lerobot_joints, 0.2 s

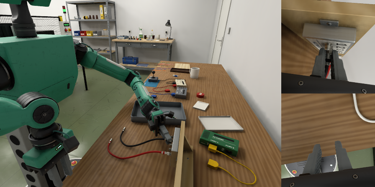R joints 116 69 -123 138 -95 76 -111, 406 -299 126, 9 0 -100, -5 -100 0, 26. L joints 52 35 -75 99 9 -8 -47, 657 -14 81, 57 -80 -15, 0 -19 98, 10. Torso joints 593. Base. Camera 694 -524 511, -26 87 -41, 96 29 0
{"right_j1.pos": 115.9, "right_j2.pos": 69.5, "right_j3.pos": -122.6, "right_j4.pos": 137.5, "right_j5.pos": -95.1, "right_j6.pos": 76.0, "right_j7.pos": -110.6, "right_grip.pos": 24, "left_j1.pos": 51.5, "left_j2.pos": 35.3, "left_j3.pos": -74.8, "left_j4.pos": 99.0, "left_j5.pos": 9.4, "left_j6.pos": -7.7, "left_j7.pos": -46.8, "left_grip.pos": 10, "t1.pos": 593.0, "forward.pos": 0.0, "left.pos": 0.0, "turn_left.pos": 0.0}

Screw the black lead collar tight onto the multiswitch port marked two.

{"right_j1.pos": 115.9, "right_j2.pos": 69.5, "right_j3.pos": -122.6, "right_j4.pos": 137.5, "right_j5.pos": -95.2, "right_j6.pos": 76.0, "right_j7.pos": -110.7, "right_grip.pos": 24, "left_j1.pos": 54.9, "left_j2.pos": 35.8, "left_j3.pos": -78.2, "left_j4.pos": 99.8, "left_j5.pos": 10.5, "left_j6.pos": -10.3, "left_j7.pos": -46.9, "left_grip.pos": 6, "t1.pos": 593.0, "forward.pos": 0.1, "left.pos": -0.1, "turn_left.pos": 0.0}
